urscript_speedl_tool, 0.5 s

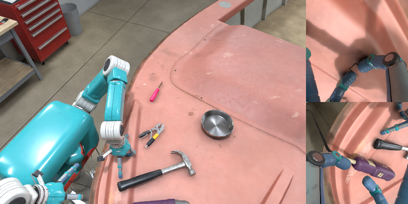R -257 727 177, 42 88 22, 91 -40 -13, 29, tips 0 -21 111, 96 0 109, 0 21 111, -97 0 108. L -125 861 376, 10 100 -1, -99 10 6, 9, tips 0 11 111, 94 0 111, 0 -11 110, -94 0 111. Camera 2170, 0 79 62, 100 0 0

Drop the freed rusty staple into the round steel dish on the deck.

speedl(in_tool([0.000, 0.000, 0.000, 0.00, 0.00, 0.00]), a=5) # right
rq_move(197) # right
set_thumb([0.000, 0.000, 0.000]) # right
set_index([0.000, 0.000, 0.000]) # right
set_middle([0.000, 0.000, 0.000]) # right
set_ring([0.000, 0.000, 0.000]) # right
speedl(in_tool([-0.001, 0.001, -0.010, 0.00, 0.00, 0.00]), a=5) # left
rq_move(255) # left
set_thumb([0.000, 0.000, 0.000]) # left
set_index([-0.007, 0.000, 0.006]) # left
set_middle([0.000, 0.000, 0.000]) # left
set_ring([0.008, 0.000, 0.007]) # left
